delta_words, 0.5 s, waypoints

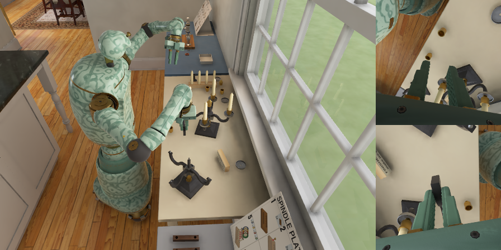R -16 784 836, 3 100 9, -100 3 -7, 12. L -90 706 1332, -13 90 -41, 91 28 32, 26. Base. Camera 1023, 0 68 74, 100 0 0

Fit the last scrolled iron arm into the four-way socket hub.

R right 46 down 33 near 98 tipnear 3 cw 38 tipleft 3 close 12 L right 6 up 16 away 106 tipaway 23 tipright 7
